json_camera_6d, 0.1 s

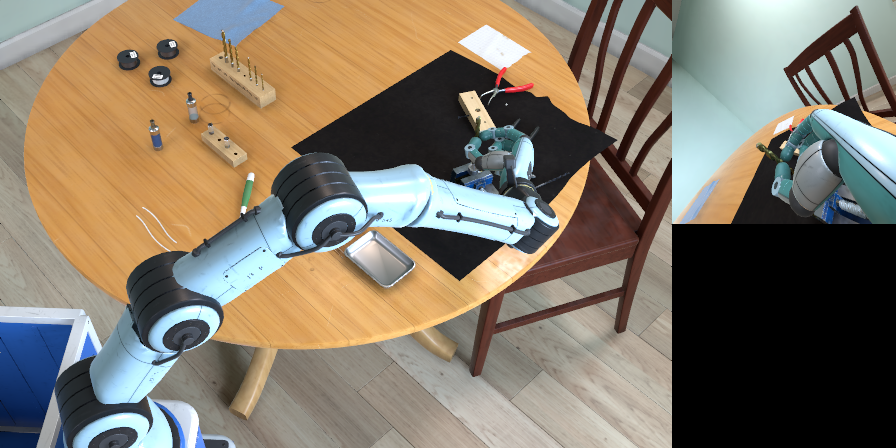R 267 -162 1579, -63 -39 67, 75 -51 42, 0, tips 22 44 128, 22 67 130, 8 54 75, -12 52 67, -26 50 61. Camera 1241, -1 -64 -77
{"arm": {"position": [0.267, -0.162, 1.579], "rotation": [-0.177, -0.771, -0.612, 0.752, -0.507, 0.421], "gripper": 0.000, "thumb": [0.022, 0.044, 0.128], "index": [0.022, 0.067, 0.130], "middle": [0.008, 0.054, 0.075], "ring": [-0.012, 0.052, 0.067], "little": [-0.026, 0.050, 0.061]}}

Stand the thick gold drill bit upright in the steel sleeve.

{"arm": {"position": [0.267, -0.163, 1.578], "rotation": [-0.177, -0.770, -0.613, 0.752, -0.508, 0.420], "gripper": 0.004, "thumb": [0.021, 0.040, 0.128], "index": [0.021, 0.072, 0.130], "middle": [0.008, 0.053, 0.080], "ring": [-0.012, 0.050, 0.071], "little": [-0.025, 0.048, 0.064]}}
